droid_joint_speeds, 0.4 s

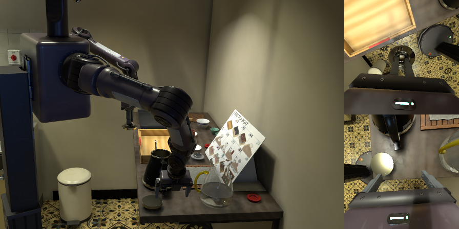R joints 78 65 -123 105 -29 -3 -125, 402 -242 934, 14 35 -93, 92 -39 -1, 110. L joints 103 52 -127 97 -63 5 -99, 479 299 1053, 0 0 -100, -80 -60 0, 13. Torso joints 928. Base. Camera -252 -1192 1640, 53 79 -31, 84 -54 6

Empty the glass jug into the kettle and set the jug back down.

[-0.36, 0.12, 0.28, -0.95, 0.90, 1.66, -0.16, 0.00, 0.00, -0.01, 0.00, 0.00, 0.00, 0.00, 0.01, 1.00, 0.000, 0.000, 0.000, 0.000]
